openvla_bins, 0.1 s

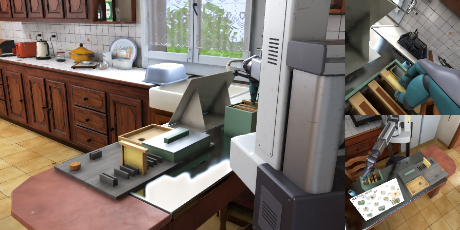R 399 -66 1608, -1 94 35, 57 -28 77, 13, tips 15 31 122, 21 60 122, 4 57 123, -12 55 119, -28 56 107. Base. Camera 550, 0 -96 -29

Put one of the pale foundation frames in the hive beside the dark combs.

129 129 128 128 128 128 0 128 128 128 128 128 128 128 128 128 128 128 128 128 128 128 128 128 128
